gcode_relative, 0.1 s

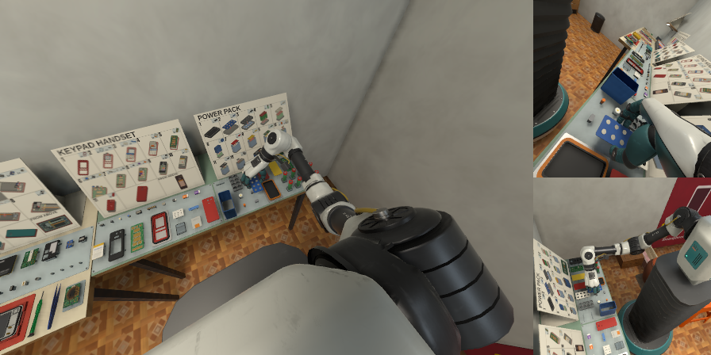R 455 -199 862, 0 2 -100, 9 100 2, 40, tips 15 19 124, 24 74 125, 6 74 125, -10 41 61, -21 40 55. Base. Head -29 54. Camera 59 -39 1506, 50 -28 -82, -48 -88 0

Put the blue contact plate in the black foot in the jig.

G91 G1 X-9.1 Y-14.2 Z-5.7 A0.0 B0.0 C0.0 S25.0
